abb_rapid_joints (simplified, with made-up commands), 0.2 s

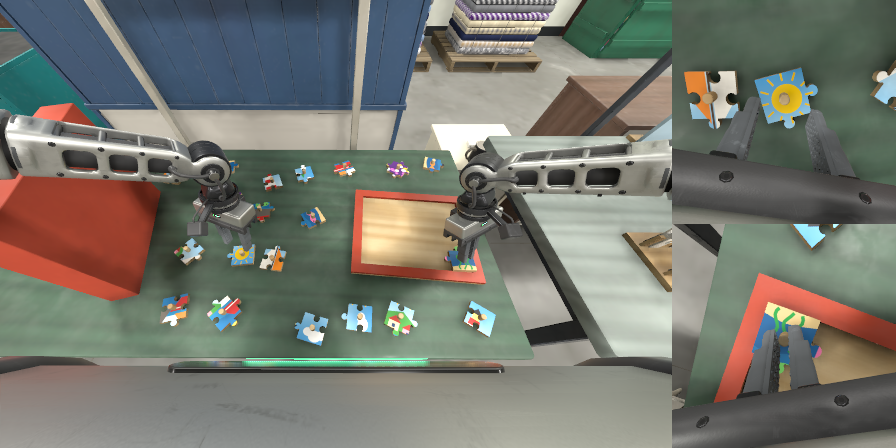R joints 86 51 -121 99 -90 79 -160, 338 -307 49, -35 -19 -92, -47 88 0, 10. L joints 91 46 -122 105 -91 69 -143, 365 234 64, -19 8 -98, 36 93 1, 44. Torso joints 473. Base. Head 0 57. Camera 110 0 533, 55 0 -84, 0 -100 0
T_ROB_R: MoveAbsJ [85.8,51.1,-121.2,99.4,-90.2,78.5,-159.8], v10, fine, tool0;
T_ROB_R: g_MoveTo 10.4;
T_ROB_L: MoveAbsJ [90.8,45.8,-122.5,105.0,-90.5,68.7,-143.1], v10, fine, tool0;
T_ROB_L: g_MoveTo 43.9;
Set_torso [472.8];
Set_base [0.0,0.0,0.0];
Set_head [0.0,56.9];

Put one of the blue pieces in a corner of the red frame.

T_ROB_R: MoveAbsJ [85.7,51.2,-121.3,99.5,-90.2,78.4,-159.7], v10, fine, tool0;
T_ROB_R: g_MoveTo 0.0;
Set_base [-0.3,0.0,0.0];
